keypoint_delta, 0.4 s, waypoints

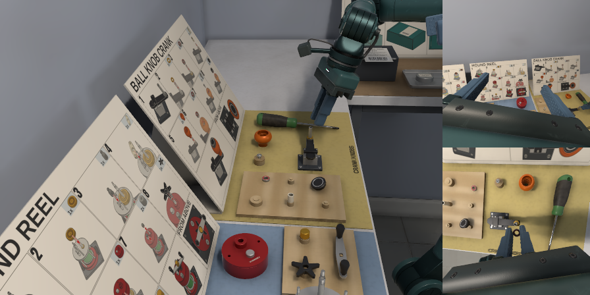R 191 463 859, -33 94 -5, -14 0 99, 15. L 212 137 429, -93 24 27, 33 24 91, 110. Camera 546, -3 52 85, 100 5 0

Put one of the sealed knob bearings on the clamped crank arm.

R493501500499501504501501495 L500500501
